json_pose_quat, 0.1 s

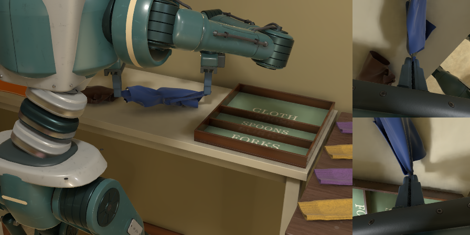R 476 -203 62, -2 2 -100, 95 31 -2, 2. L 361 33 60, 0 -3 -100, -95 -30 1, 2. Base. Camera -886 -650 719, 82 33 -46, 38 -93 1
{"right": {"position": [0.476, -0.203, 0.062], "rotation": [0.013, -0.586, -0.811, 0.000], "gripper": 0.002}, "left": {"position": [0.361, 0.033, 0.060], "rotation": [0.012, 0.807, -0.591, 0.010], "gripper": 0.002}, "base": [0.000, 0.000, 0.000]}

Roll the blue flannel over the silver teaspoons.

{"right": {"position": [0.481, -0.213, 0.063], "rotation": [-0.001, -0.589, -0.808, 0.007], "gripper": 0.000}, "left": {"position": [0.357, 0.040, 0.058], "rotation": [0.006, 0.807, -0.590, -0.003], "gripper": 0.000}}
